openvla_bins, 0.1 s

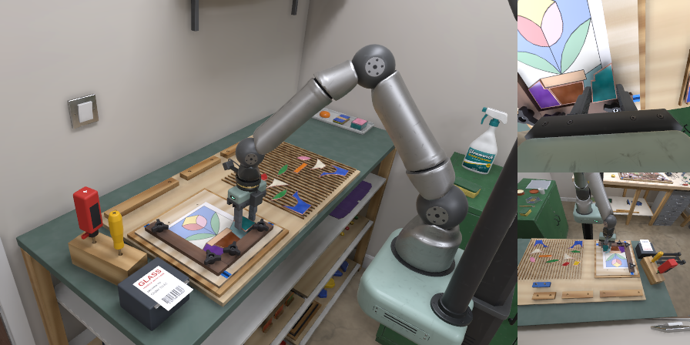R -39 139 1125, -8 85 51, 67 -34 66, 47. Base. Camera 762, 8 -86 -51

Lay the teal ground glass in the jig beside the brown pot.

128 128 128 128 128 128 85 128 128 128
